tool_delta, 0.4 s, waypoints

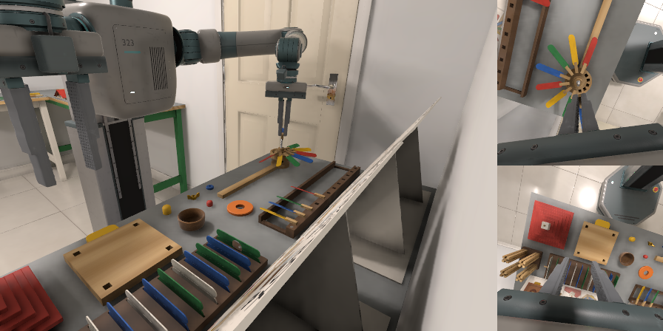R -236 143 325, 0 100 0, 49 0 87, 50. L 122 244 883, -1 100 0, -98 -1 17, 7. Base. Camera 356, 1 39 92, 100 -2 0

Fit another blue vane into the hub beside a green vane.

R501500500 L500500514500500500493 B500500500
